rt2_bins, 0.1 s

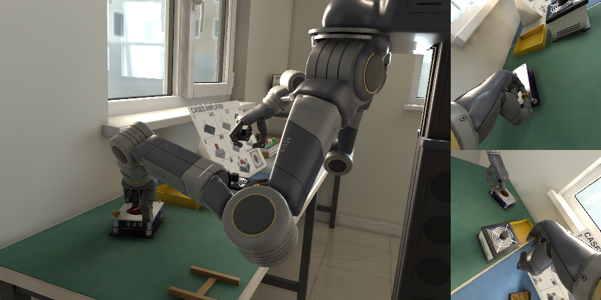R 365 -127 167, 8 3 -100, 82 57 8, 15, tips 17 26 107, 17 68 108, 6 43 74, -10 40 66, -22 39 60. L 474 204 44, 1 -6 -100, -51 86 -6, 4, tips 18 -33 106, 18 -59 108, 6 -45 63, -10 -42 56, -22 -42 51. Base. Camera 6 882 386, 38 -90 -21, -92 -40 5

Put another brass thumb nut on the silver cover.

0 123 127 124 128 128 141 216 128 128 128 128 128 128 128 128 128 128 128 128 128 128 128 128 128 129 128 128 128 237 128 130 129 128 127 128 128 128 128 128 128 128 128 128 128 128 128 128
